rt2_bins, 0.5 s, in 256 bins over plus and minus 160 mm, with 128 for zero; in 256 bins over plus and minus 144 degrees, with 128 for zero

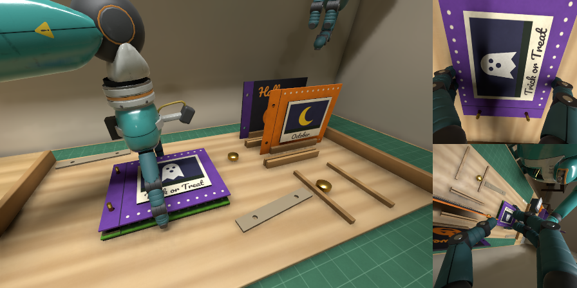R 489 -326 262, -42 57 -70, -41 57 71, 26, tips 0 -22 145, 12 21 147, -12 21 146. L 458 -6 25, 1 -6 -100, -100 -3 -1, 126, tips 0 84 139, 12 -84 140, -12 -84 140. Base. Head -19 30. Camera 193 -29 245, 82 -28 -50, -32 -95 0

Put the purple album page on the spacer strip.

0 128 128 128 128 128 128 203 128 128 128 128 128 128 128 128 128 128 128 124 128 128 128 0 128 141 124 128 118 125 128 118 124 128 128 128 128 128
